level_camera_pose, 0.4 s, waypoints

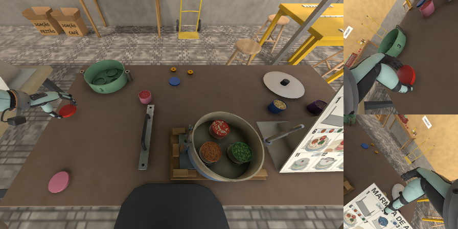R 410 98 180, 0 100 -1, -17 1 99, 81, tips 13 -10 103, 18 89 104, 3 90 105. L -421 386 249, 0 100 1, -38 1 -93, 54, tips 12 -6 104, 18 -71 105, 3 -72 105. Base. Head 0 43. Camera 436, 0 86 51, 100 0 0
R602524295500600499483501599081t500500500i500500500m500500500 L395596312500600501462501407054t500500500i500500500m500500500 B500500500 E500500

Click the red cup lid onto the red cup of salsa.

R603525295500600499483501599081 L433584320500600501439501421039t501487500i499509499m500503500
